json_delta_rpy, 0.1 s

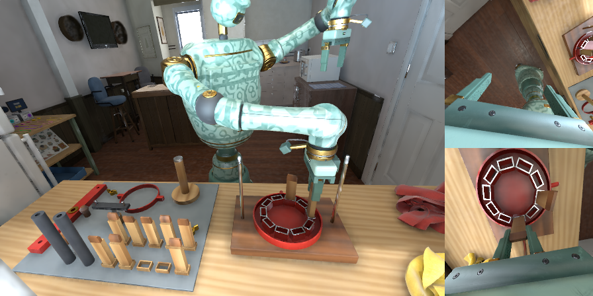R 600 -132 151, 0 0 -100, -72 70 0, 29. L 398 256 427, 0 0 -100, 0 -100 0, 110. Base. Camera 819 -569 543, -74 49 -47, 59 80 -9

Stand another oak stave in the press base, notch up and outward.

{"right": {"position": {"x": -0.7, "y": -0.3, "z": -3.4}, "grip": 0.00}}
